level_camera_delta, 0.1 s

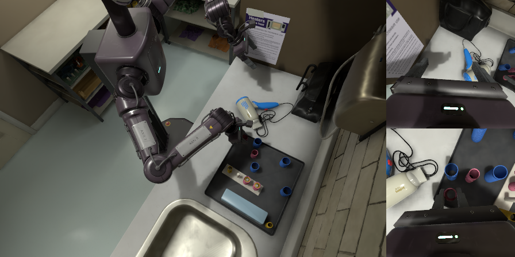R 131 943 405, 50 87 -4, -9 0 -100, 28. L 189 756 735, 64 77 -9, -15 0 -99, 110. Base. Camera 1907, -11 89 45, 99 12 0

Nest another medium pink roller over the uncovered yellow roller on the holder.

R496459492500500500496 L500500500 B500500500
